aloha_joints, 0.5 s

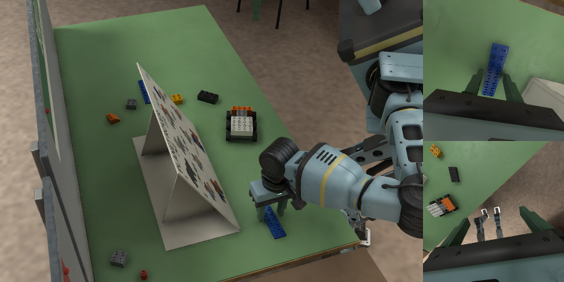R joints 151 36 -90 105 -64 100 -109, 461 -148 265, 0 0 -100, 0 -100 0, 110. L joints 122 100 -98 129 -95 81 -30, 334 460 20, 1 -2 -100, 86 51 0, 44. Torso joints 303. Base. Camera 338 1227 981, 14 -71 -69, -98 -20 1
[2.131, 1.745, -1.716, 2.244, -1.663, 1.419, -0.527, 0.40, 2.636, 0.628, -1.572, 1.825, -1.124, 1.738, -1.907, 1.00, 0.303, 0.000, 0.000, 0.000]

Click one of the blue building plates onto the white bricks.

[2.131, 1.745, -1.716, 2.244, -1.663, 1.419, -0.527, 0.00, 2.636, 0.628, -1.572, 1.825, -1.124, 1.738, -1.907, 1.00, 0.303, 0.000, 0.000, 0.000]
